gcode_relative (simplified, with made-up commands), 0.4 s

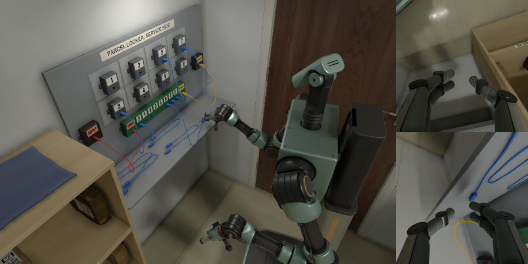R 568 -405 879, 49 -57 -66, 86 43 27, 27, tips 0 -23 145, 12 21 147, -12 21 147. L 367 231 713, 56 -11 -82, 47 86 20, 26, tips 0 22 145, 12 -22 147, -12 -21 146. Base. Camera 98 849 1849, 32 -71 -62, -93 -37 -5

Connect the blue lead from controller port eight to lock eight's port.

T1 G91 G1 X48.1 Y-15.7 Z-6.1 A2.0 B1.0 C-9.7 S26.9
